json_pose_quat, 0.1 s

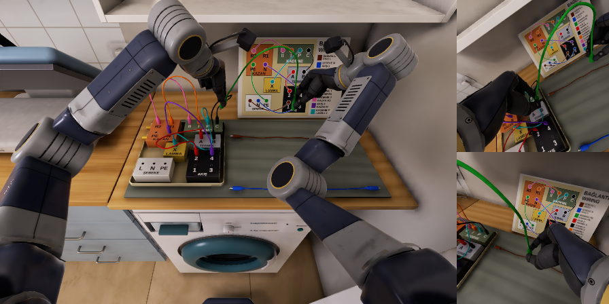R 625 -200 1103, 0 49 -87, 100 -2 -1, 1, tips 15 35 124, 16 57 126, 7 45 63, -10 43 56, -22 42 51. L 575 15 1145, 3 -19 -98, -100 7 -4, 0, tips 17 -36 125, 16 -58 127, 6 -45 63, -10 -43 56, -22 -42 51. Base. Head 0 48. Camera 114 0 1453, 67 0 -75, 0 -100 0
{"right": {"position": [0.625, -0.200, 1.103], "rotation": [0.180, -0.691, -0.677, -0.178], "gripper": 0.001, "thumb": [0.015, 0.035, 0.124], "index": [0.016, 0.057, 0.126], "middle": [0.007, 0.045, 0.063], "ring": [-0.010, 0.043, 0.056], "little": [-0.022, 0.042, 0.051]}, "left": {"position": [0.575, 0.015, 1.145], "rotation": [0.056, 0.678, -0.729, 0.079], "gripper": 0.000, "thumb": [0.017, -0.036, 0.125], "index": [0.016, -0.058, 0.127], "middle": [0.006, -0.045, 0.063], "ring": [-0.010, -0.043, 0.056], "little": [-0.022, -0.042, 0.051]}, "base": [0.000, 0.000, 0.000], "head": [0.000, 0.839]}

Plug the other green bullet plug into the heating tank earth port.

{"right": {"position": [0.629, -0.173, 1.125], "rotation": [0.208, -0.679, -0.672, -0.209], "gripper": 0.000, "thumb": [0.016, 0.048, 0.120], "index": [0.018, 0.043, 0.121], "ring": [-0.010, 0.042, 0.056]}, "left": {"position": [0.592, 0.026, 1.166], "rotation": [0.115, 0.678, -0.714, 0.131], "thumb": [0.018, -0.051, 0.120], "index": [0.018, -0.043, 0.122], "ring": [-0.010, -0.043, 0.055], "little": [-0.021, -0.041, 0.051]}}
